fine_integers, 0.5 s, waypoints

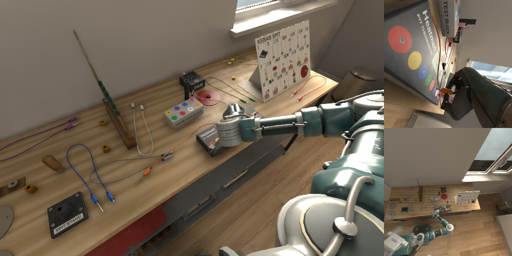R 432 -462 77, -9 -81 -58, 99 -11 0, 2, tips 18 34 107, 19 56 108, 7 45 63, -10 43 56, -22 42 50. Base. Camera 119 -45 594, 57 -33 -76, -51 -86 0
43227,-46192,7694,17571,15729,-9012,181,1797,3373,10657,1870,5636,10781,664,4470,6288,-996,4320,5558,-2208,4212,5046,0,0,0

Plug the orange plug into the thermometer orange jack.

43683,-46231,6938,17572,15728,-9014,0,1885,4088,10334,1953,4927,10387,667,4474,6293,-1007,4344,5548,-2142,4146,5087,3,12,0
